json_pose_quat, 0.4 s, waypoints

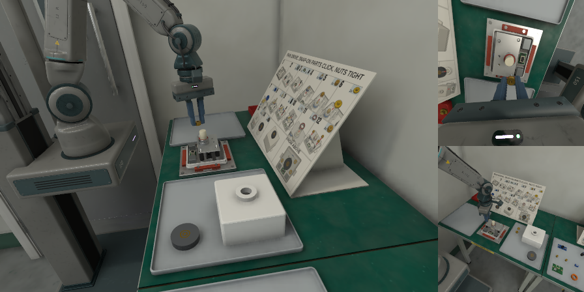R 433 -75 115, 1 -1 -100, -96 -28 -1, 17. Base. Camera 447 -750 376, 6 88 -47, 99 -11 -9
{"arm": {"position": [0.433, -0.075, 0.115], "rotation": [0.001, 0.800, -0.600, 0.007], "gripper": 0.017}, "base": [0.000, 0.000, 0.000]}

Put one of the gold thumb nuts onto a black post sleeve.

{"arm": {"position": [0.432, -0.066, 0.085], "rotation": [0.001, 0.901, -0.434, 0.005], "gripper": 0.000}}
